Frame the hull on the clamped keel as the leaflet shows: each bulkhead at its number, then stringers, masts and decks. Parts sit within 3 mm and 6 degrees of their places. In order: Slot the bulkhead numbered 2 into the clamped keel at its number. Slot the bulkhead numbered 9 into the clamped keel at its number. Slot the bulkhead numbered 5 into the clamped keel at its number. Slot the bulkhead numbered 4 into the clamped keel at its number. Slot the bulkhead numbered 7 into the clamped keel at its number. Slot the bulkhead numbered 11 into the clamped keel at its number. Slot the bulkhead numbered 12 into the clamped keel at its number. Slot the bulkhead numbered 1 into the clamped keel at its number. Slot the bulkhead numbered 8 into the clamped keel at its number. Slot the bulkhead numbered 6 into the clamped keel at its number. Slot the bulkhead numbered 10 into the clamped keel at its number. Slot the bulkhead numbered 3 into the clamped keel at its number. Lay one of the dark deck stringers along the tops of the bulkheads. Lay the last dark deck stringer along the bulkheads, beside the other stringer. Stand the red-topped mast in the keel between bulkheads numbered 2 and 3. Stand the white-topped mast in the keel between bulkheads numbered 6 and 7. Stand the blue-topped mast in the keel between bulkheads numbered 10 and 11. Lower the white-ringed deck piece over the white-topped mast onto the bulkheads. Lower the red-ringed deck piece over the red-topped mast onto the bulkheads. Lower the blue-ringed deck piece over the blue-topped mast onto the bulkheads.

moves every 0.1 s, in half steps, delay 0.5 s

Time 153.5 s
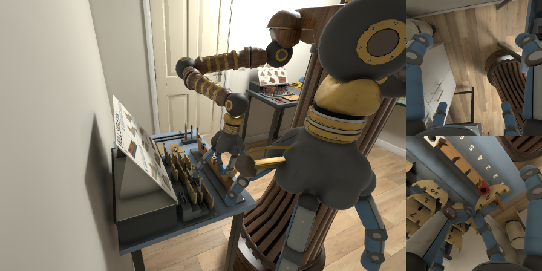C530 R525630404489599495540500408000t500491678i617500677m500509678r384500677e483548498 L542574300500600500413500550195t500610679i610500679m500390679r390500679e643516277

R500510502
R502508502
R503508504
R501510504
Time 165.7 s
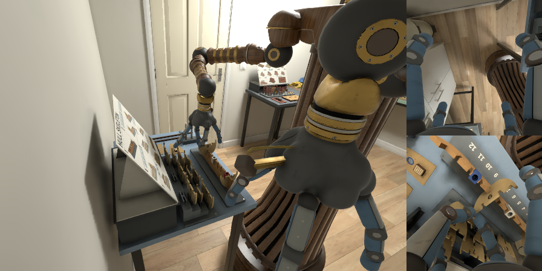C530 R501629455492600495540499408000t500491678i615500677m500509678r376500674e500541560 L542574301500600500413500550195t500610679i610500679m500390679r390500679e643516277

hold
R500498502502500500500
R500496502504498499500
R502496500506498501500
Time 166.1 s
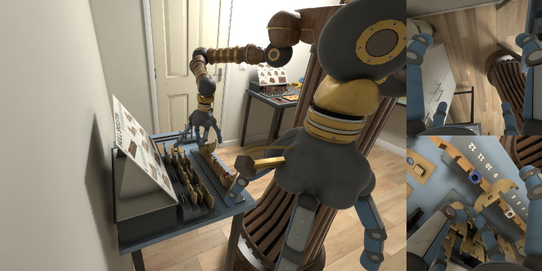C530 R501629455492600495540499408000t500491678i615500677m500509678r376500674e500540560 L542574301500600500413500550195t500610679i610500679m500390679r390500679e643516277

R502502502
R502508502
R502512502
R502512502
R502510502
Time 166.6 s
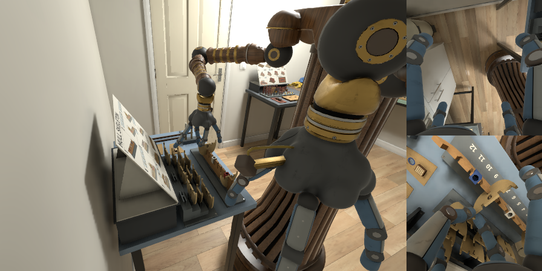C530 R501628455492600498541502409000t500491678i615500677m500509678r376500674e498539558 L542574301500600500413500550195t500610679i610500679m500390679r390500679e643516277

R502510502
R500510502
R500510502
R502510502
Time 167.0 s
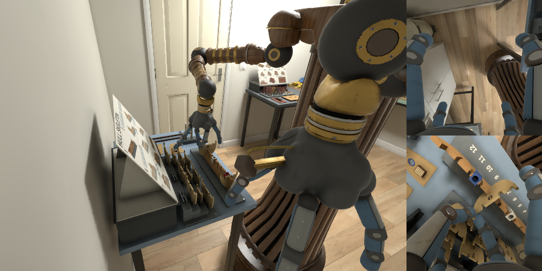C530 R501631455492600499541502409000t500491678i615500677m500509678r376500674e498541558 L542574301500600500413500550195t500610679i610500679m500390679r390500679e643516277

R502510502
R500510502
R500510502m502480487
R502508502
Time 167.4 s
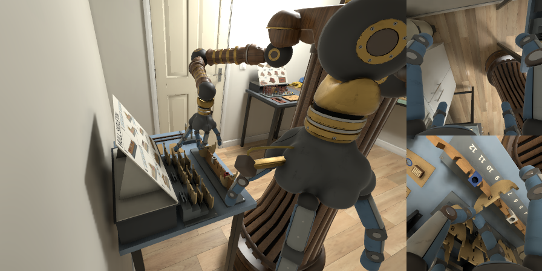C530 R501633455492600499541502409000t500491678i615500677m500509678r376500674e498542558 L542574301500600500413500550195t500610679i610500679m500390679r390500679e643516277

hold
hold
hold
Rt500508496m501489494r497500498
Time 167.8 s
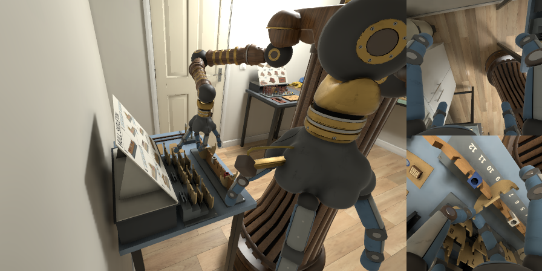C530 R501636455492600499541502409000t500491678i615500677m500509678r376500674e499544557 L542574301500600500413500550195t500610679i610500679m500390679r390500679e643516277

R500500502t500501500m500499500r499500500
Rt500499500m500501500
Rt500499499m500501499
Rt500498499m500502499
Rt500498499m500502499
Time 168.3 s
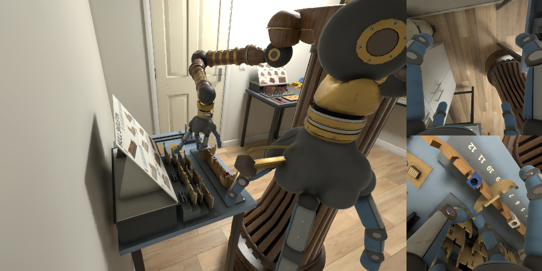C530 R502636455492600499541502409000t500491678i615500677m500510678r376500674e499544557 L542574301500600500413500550195t500610679i610500679m500390679r390500679e643516277

Rt500497500i504500498m500503500r499500500
Ri510500495r493500496
Rt500498501i520500489m500502501r488500492
Ri520500488m500502501r485500489
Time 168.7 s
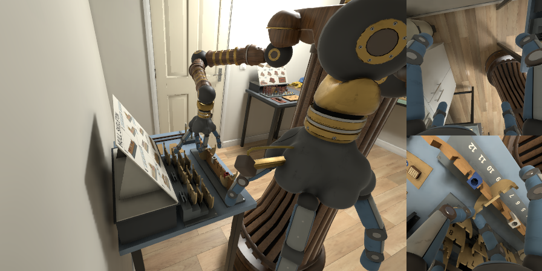C530 R501637455492600499541502409004t500488678i615500677m500512678r375500674e499544557 L542574301500600500413500550195t500610679i610500679m500390679r390500679e643516277

R500490502500502500500t500499501i518500488
R498472500500504500500i512500491r494500495
R493462497500510500500i508500494r495500495
R483468495498522502500r495500495
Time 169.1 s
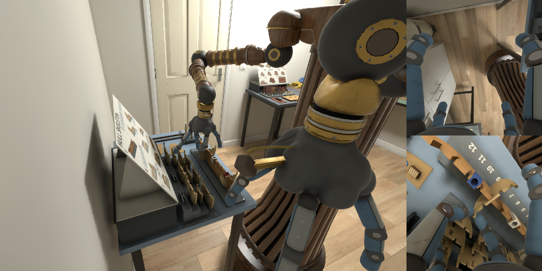C530 R501636455492600499541502409009t500485678i625500672m500514678r371500671e499544557 L542574301500600500413500550195t500610679i610500679m500390679r390500679e643516277

R472478493499532504500i502500498r494500495
R468488491499536504500e491502483
R468490489499536504500
R468492491499536504500i503500497
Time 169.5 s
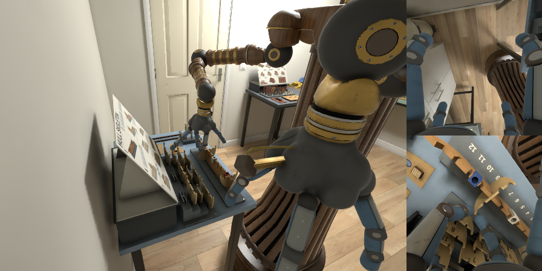C530 R501632454492600499537502407011t500484679i644500659m500516679r360500663e498542557 L542574301500600500413500550195t500610679i610500679m500390679r390500679e643516277

R470492491499536504500
R470490493499536506500
R468490493499534506500i505500496
R468490491499536506500
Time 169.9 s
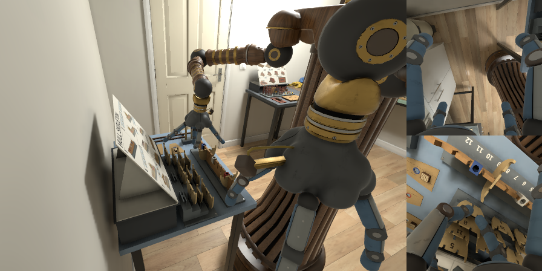C530 R494628452489599501512502401011t500484679i643500661m500516679r354500657e497543555 L542574301500600500413500550195t500610679i610500679m500390679r390500679e643516277

R470492491499536504500i503500497
R470492491499536504500
R468490491499536506500e490506477
R468490491499536506500e490504477
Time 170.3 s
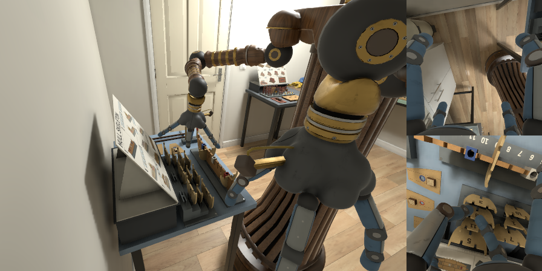C530 R486626450486599503484501401011t500484679i644500660m500516679r354500658e496545552 L542574301500600500413500550195t500610679i610500679m500390679r390500679e643516277

R468490491497534505500e492506477
R470492491499534504500e490506475
R468492491499536506500e489506473
R468490489499536506500e489506473
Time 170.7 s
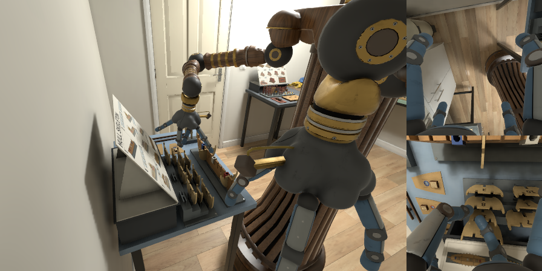C530 R479625448485599507457500410011t500484679i646500657m500516679r354500658e494547547 L542574301500600500413500550195t500610679i610500679m500390679r390500679e643516277

R468490491499536504500i499500501e492508475
R470492491499536504500e492508475
R470492493499534506500e491504473
R470492493499534506500e492504475
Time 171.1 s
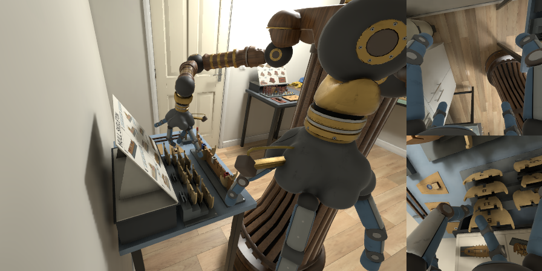C530 R472623446484598510434497425011t500484679i647500657m500516679r354500658e492549543 L542574301500600500413500550195t500610679i610500679m500390679r390500679e643516277

R475498494499528504500e494508477
R485514496498516502500e497512484
R494520499498508502500
R500512502
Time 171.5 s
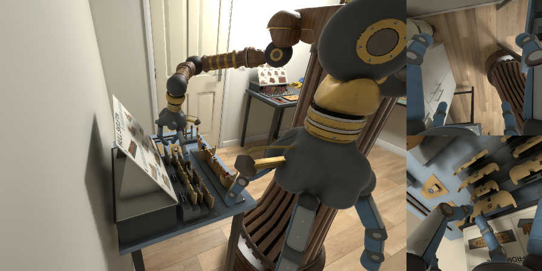C530 R464621444484598514416494446011t500484679i646500658m500516679r354500658e490550537 L542574300500600500413500550195t500610679i610500679m500390679r390500679e643516277

hold
hold
hold
R500508502
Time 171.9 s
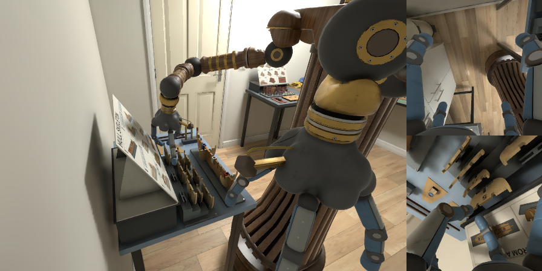C530 R460623442484598516409492459011t500484679i646500658m500516679r354500658e490552534 L542574300500600500413500550195t500610679i610500679m500390679r390500679e643516277

R500518502
R500522502
R500520502
R503512504
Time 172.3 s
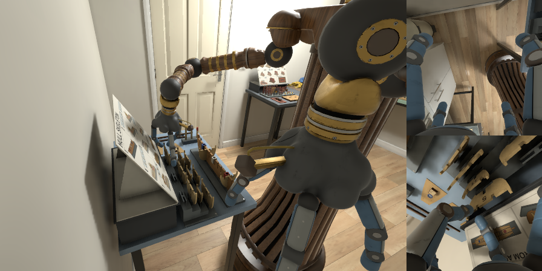C530 R461624442484597516409492459011t500484679i646500658m500516679r354500658e490552535 L542574301500600500413500550195t500610679i610500679m500390679r390500679e643516277

hold
hold
hold
Rt500506500m500495500
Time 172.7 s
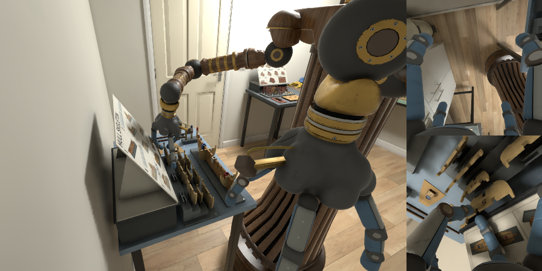C530 R460628442484597516409492459011t500484679i646500658m500516679r354500658e490555534 L542574300500600500413500550195t500610679i610500679m500390679r390500679e643516277

hold
Rt500506500m500495500
Rt500506500m500494500
R502488502502498500500t500504498m500495497
R502468502t500509494i495500504m500486491r503500503
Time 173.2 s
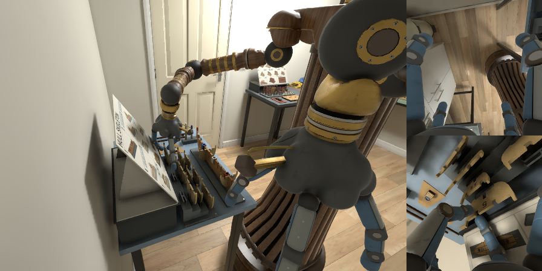C530 R460629443484597516409492459010t500485679i646500658m500515679r354500658e490555535 L542574300500600500413500550195t500610679i610500679m500390679r390500679e643516277

R508450499500490500500t500514490i492500506m500478485r507500506e492470501
R518438499500478500500t500515490i492500506m500478485r509500508e493462507
R530440497500468500500i492500506m500478486r508500507e495466509
R541454493500464500500i492500506r508500506e497474507
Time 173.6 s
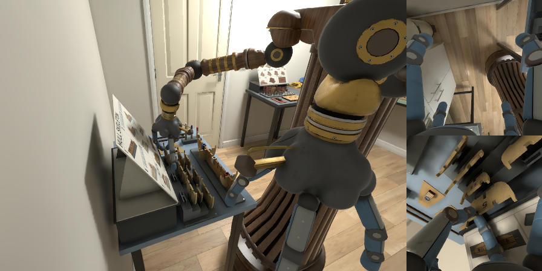C530 R460628443484597516409492458001t500491680i646500658m500512681r354500658e490554534 L542574301500600500413500550195t500610679i610500679m500390679r390500679e643516277

R549470490500464500500i492500505r508500506e497478505
R557482488500464500500i492500505r506500504
R563490487500464498500i492500505r505500504
R569496486500464498500i492500505r503500502
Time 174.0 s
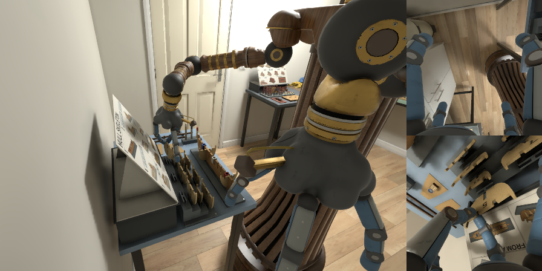C530 R464616442481597513417492445000t500492678i637500664m500510678r362500664e489547536 L542574300500600500413500550195t500610679i610500679m500390679r390500679e643516277

R569498486500464498500i491500505r502500501
R567500487500464498500i491500504r501500500
R561504488500464500500e496494490
R555506491500464500500
